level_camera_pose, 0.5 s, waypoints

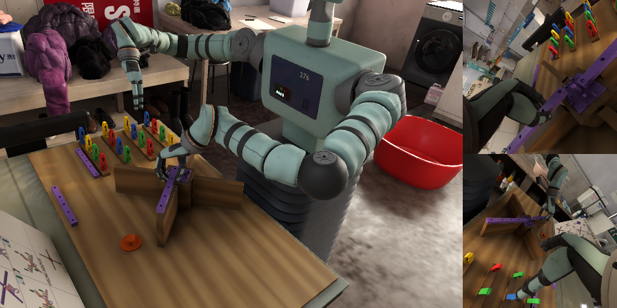R -243 476 972, 0 100 0, 31 0 -95, 81, tips 13 -10 103, 18 89 104, 3 90 105. L -102 561 710, -1 100 -9, 99 0 -12, 12, tips 13 -27 104, 18 -51 105, 3 -51 106. Base. Camera 703, 5 55 83, 100 -9 0
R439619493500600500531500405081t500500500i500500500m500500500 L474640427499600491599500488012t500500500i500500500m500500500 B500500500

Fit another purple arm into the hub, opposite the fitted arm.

L474641427499600492599500488000t501489497i499506498m500505498
